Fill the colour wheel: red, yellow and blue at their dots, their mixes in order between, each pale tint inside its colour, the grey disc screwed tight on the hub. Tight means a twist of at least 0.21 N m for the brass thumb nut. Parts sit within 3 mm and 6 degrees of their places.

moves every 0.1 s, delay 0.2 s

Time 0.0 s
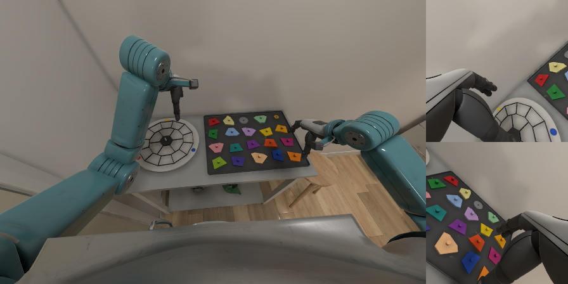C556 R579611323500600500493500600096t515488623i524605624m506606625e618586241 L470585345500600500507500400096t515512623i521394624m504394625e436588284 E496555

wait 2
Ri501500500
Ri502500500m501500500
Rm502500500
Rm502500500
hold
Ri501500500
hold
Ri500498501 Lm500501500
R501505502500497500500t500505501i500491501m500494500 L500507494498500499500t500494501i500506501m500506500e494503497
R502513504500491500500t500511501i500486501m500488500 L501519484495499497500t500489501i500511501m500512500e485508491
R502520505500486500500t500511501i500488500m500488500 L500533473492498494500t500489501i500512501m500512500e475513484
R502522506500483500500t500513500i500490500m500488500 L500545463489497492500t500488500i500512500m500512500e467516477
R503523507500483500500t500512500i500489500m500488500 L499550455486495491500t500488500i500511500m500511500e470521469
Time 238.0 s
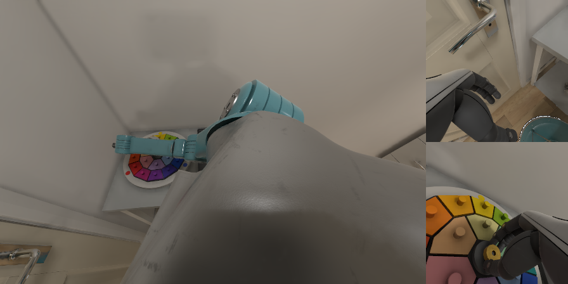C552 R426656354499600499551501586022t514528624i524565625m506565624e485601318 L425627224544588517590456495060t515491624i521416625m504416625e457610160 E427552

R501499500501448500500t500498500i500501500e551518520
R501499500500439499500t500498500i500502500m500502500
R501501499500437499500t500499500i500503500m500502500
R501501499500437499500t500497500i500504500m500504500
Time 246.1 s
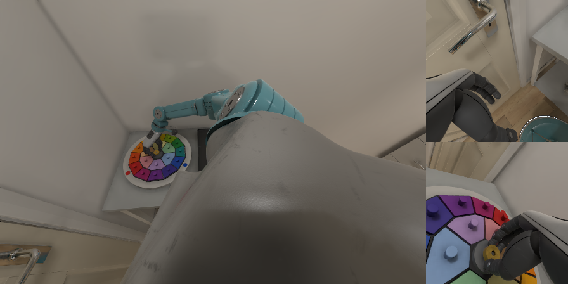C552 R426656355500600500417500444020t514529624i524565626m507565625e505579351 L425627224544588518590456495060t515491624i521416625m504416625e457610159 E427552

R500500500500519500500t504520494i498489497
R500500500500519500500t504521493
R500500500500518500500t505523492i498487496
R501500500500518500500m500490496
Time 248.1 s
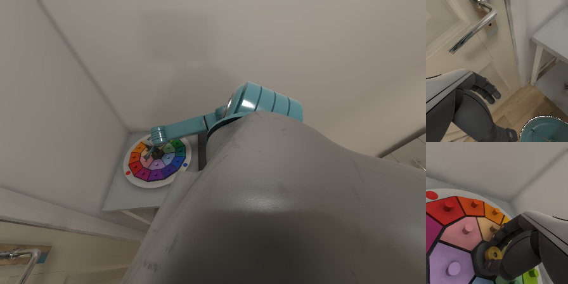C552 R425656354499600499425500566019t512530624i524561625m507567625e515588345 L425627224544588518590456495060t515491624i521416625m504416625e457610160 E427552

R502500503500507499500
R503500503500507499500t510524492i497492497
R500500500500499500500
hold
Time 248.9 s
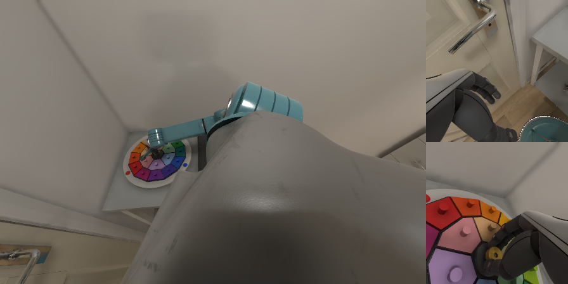C552 R425656353499600500430500572019t513530624i523561625m507567625e514591343 L425627224544588518590456495060t515491624i521416625m504416625e457610159 E427552

Rt503508498i499497499m499495498
Rt500499500i500501500m501500500
Rt500499500m501501500
Rt500498500i500502500m500502500
Rt501498500i500502500m500502500
Rt501495500i500506500m500505500
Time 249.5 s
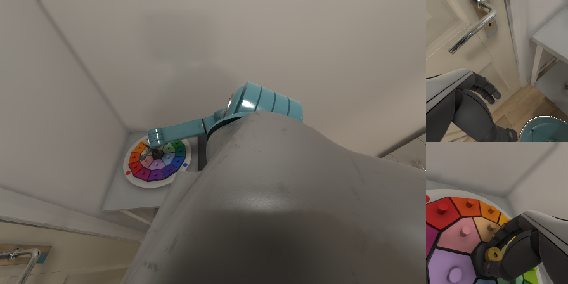C552 R425656353499600500431500572024t513527624i524563625m508569626e514591343 L425627224544588518590456495060t515491624i521416625m504416625e457610159 E427552

Rt501494500i500509500m499505500
Rt501496500i499510500m499503500
Rt501498500i500505500m499499500
R500499499t501498500i500502500m499500500
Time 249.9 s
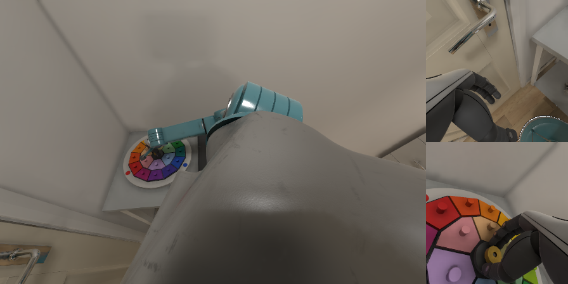C552 R425656354499600500431500572035t514522624i524570625m507574626e514591343 L425627224544588518590456495060t515491624i521416625m504416625e457610159 E427552

R500489499
R501476499500501499500t501498500
R505464498501505499500
R510457494500509499500t500498500i500502500m500502499
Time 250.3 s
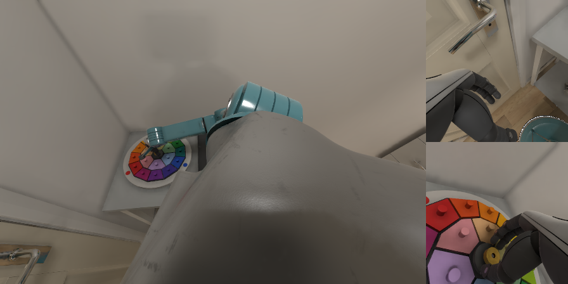C552 R425653353500600500431500572039t515520624i524574625m506574626e514590344 L425627224544588518590456495060t515491624i521416625m504416625e457610159 E427552

R519455489500512500500t500492500i500508500m500507499
R527457485500514500500t500487500i500513500m500513500e511488509
R532463483500513499500t500487500i500513500m500513500
R532469483500510499500
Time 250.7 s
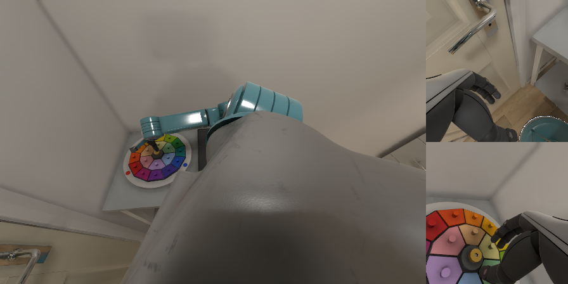C552 R431635350500600500442500581048t515516624i524578625m506578625e517586347 L425627224544588518590456495060t515491624i521416625m504416625e457610159 E427552

R526477485500506499500
R519484489
R511491494
hold
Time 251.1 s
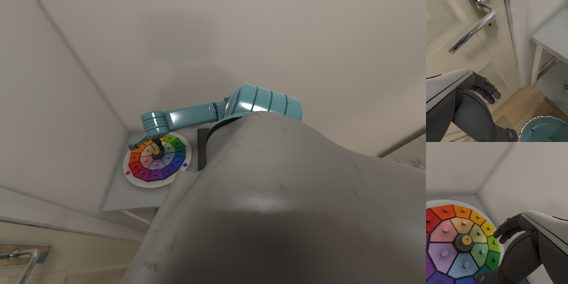C552 R443623343499600501452499588069t515505624i524589625m506589625e522582350 L425627224544588518590456495060t515491624i521416625m504416625e457610159 E427552

hold
hold
hold
hold
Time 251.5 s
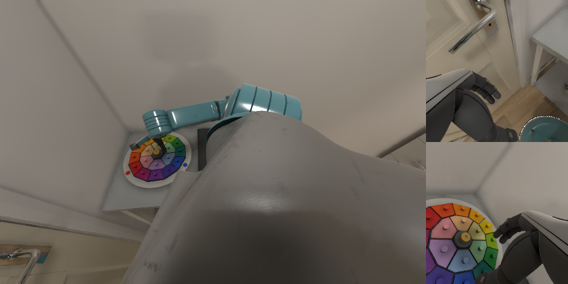C552 R445622342500600500452500588069t515505624i524589625m506589625e523580351 L425627224544588518590456495060t515491624i521416625m504416625e457610159 E427552

hold
hold
hold
hold
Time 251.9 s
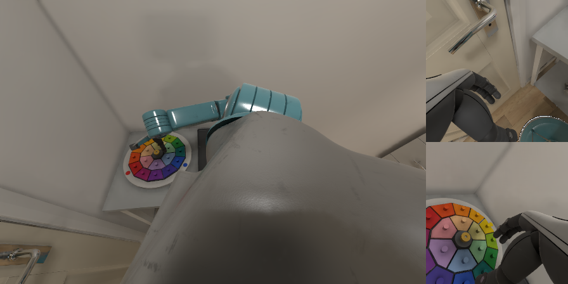C552 R445622342500600500452500588069t515505624i524589625m506589625e523580351 L425627224544588518590456495060t515491624i521416625m504416625e457610159 E427552

hold
hold
hold
hold
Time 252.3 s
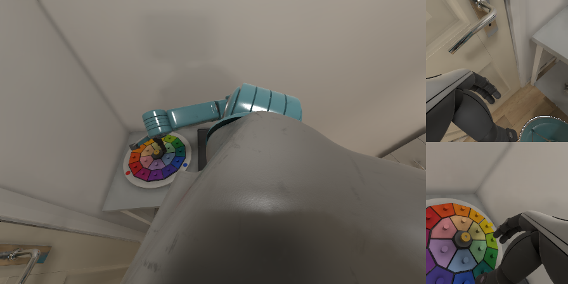C552 R445622342500600500452500588069t515505624i524589625m506589625e523580351 L425627224544588518590456495060t515491624i521416625m504416625e457610159 E427552

done
